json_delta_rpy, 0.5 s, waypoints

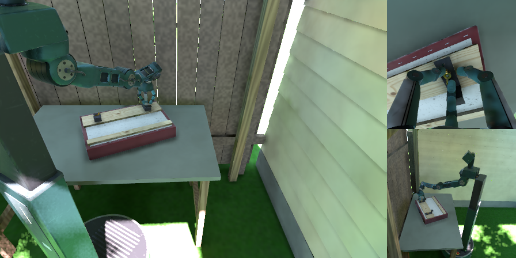R 643 107 111, 1 -1 -100, 6 -100 1, 26, tips 0 -22 152, 18 11 152, -18 10 152. Base. Camera -319 -678 819, 73 35 -59, 46 -89 5

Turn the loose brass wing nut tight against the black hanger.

{"arm": {"position": {"x": -5.4, "y": -4.5, "z": -1.0}, "rotation": {"roll": 0.4, "pitch": 0.3, "yaw": -38.5}, "grip": 0.19, "thumb": {"thumb_x": 0.0, "thumb_y": 0.8, "thumb_z": 0.7}, "index": {"index_x": -0.2, "index_y": 0.2, "index_z": 0.0}, "middle": {"middle_x": -1.9, "middle_y": 1.0, "middle_z": 0.8}}}
